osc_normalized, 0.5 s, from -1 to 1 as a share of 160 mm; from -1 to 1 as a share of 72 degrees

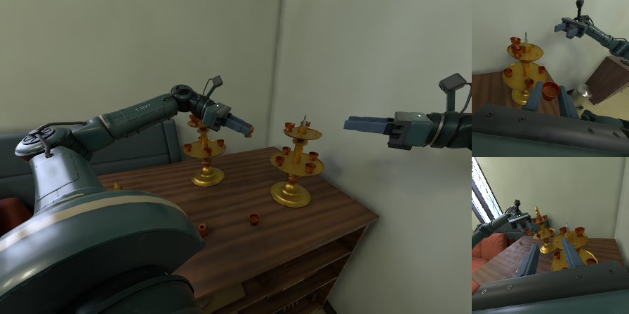R 562 167 341, -13 99 -8, 99 13 0, 44. L 415 387 304, 56 -73 -39, -79 -61 0, 31. Base. Head 49 27. Camera 90 68 445, 59 67 -46, 75 -66 0

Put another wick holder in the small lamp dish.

[0.000, 0.000, 0.000, 0.000, 0.000, 0.000, 0.20, 0.478, -0.362, 0.165, -0.004, 0.009, 0.207, 1.00, 0.000, 0.000, 0.000, 0.000, 0.000]
